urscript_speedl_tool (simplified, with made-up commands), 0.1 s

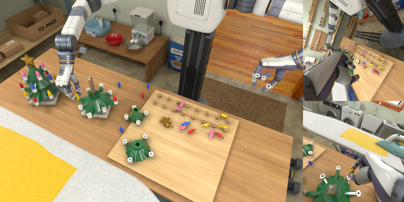R -324 703 664, 31 94 -15, -44 0 -90, 1, tips 16 37 124, 16 61 125, 7 45 63, -10 43 56, -22 42 51. L 378 539 557, -27 94 -22, 67 1 -74, 11, tips 15 -29 125, 15 -65 126, 6 -43 74, -10 -40 66, -22 -39 60. Base. Camera 843, 0 74 67, 100 0 0

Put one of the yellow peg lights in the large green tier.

right: speedl(in_tool([-0.032, 0.003, 0.078, -0.05, -0.06, 0.06]), a=5)
right: rq_move(255)
right: set_thumb([0.000, 0.000, 0.000])
right: set_index([-0.001, 0.011, 0.000])
right: set_middle([0.000, 0.000, 0.000])
right: set_ring([0.000, 0.000, 0.000])
right: set_little([0.000, 0.000, 0.000])
left: speedl(in_tool([0.000, 0.000, 0.000, 0.00, 0.00, 0.00]), a=5)
left: rq_move(227)
left: set_thumb([0.000, 0.000, 0.000])
left: set_index([0.000, 0.000, 0.000])
left: set_middle([0.000, 0.000, 0.000])
left: set_ring([0.000, 0.000, 0.000])
left: set_little([0.000, 0.000, 0.000])
set_base([0.000, 0.000, 0.00])
